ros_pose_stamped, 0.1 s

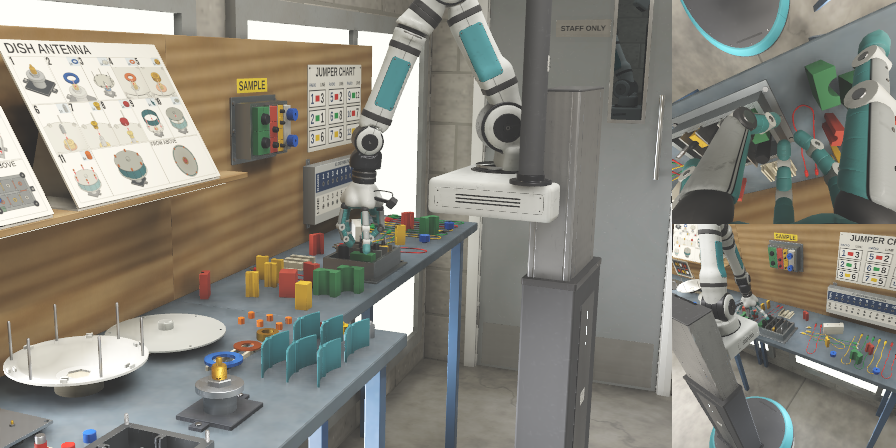R 372 146 109, 9 0 -100, 95 31 9, 26, tips 0 -21 147, 108 -35 134, 12 17 147, -12 17 147, -112 -36 129. Base. Camera -515 1938 540, 46 -87 -19, -88 -47 0
pose: {position: {x: 0.3722, y: 0.1461, z: 0.1090}, orientation: {x: 0.585, y: 0.810, z: 0.025, w: 0.038}}
gripper: {position: 0.0258}
thumb: {thumb_x: 0.0000, thumb_y: -0.0208, thumb_z: 0.1470}
index: {index_x: 0.1079, index_y: -0.0351, index_z: 0.1338}
middle: {middle_x: 0.0121, middle_y: 0.0172, middle_z: 0.1468}
ring: {ring_x: -0.0123, ring_y: 0.0169, ring_z: 0.1468}
little: {little_x: -0.1122, little_y: -0.0362, little_z: 0.1292}
base: {forward: 0.0000, left: 0.0000, turn_left: 0.000}

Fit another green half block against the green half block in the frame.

pose: {position: {x: 0.3699, y: 0.1570, z: 0.1072}, orientation: {x: 0.724, y: 0.689, z: 0.031, w: 0.025}}
gripper: {position: 0.0262}
thumb: {thumb_x: 0.0000, thumb_y: -0.0216, thumb_z: 0.1470}
index: {index_x: 0.1113, index_y: -0.0359, index_z: 0.1312}
middle: {middle_x: 0.0127, middle_y: 0.0171, middle_z: 0.1469}
ring: {ring_x: -0.0125, ring_y: 0.0173, ring_z: 0.1468}
little: {little_x: -0.1125, little_y: -0.0362, little_z: 0.1289}
base: {forward: 0.0001, left: 0.0000, turn_left: 0.000}
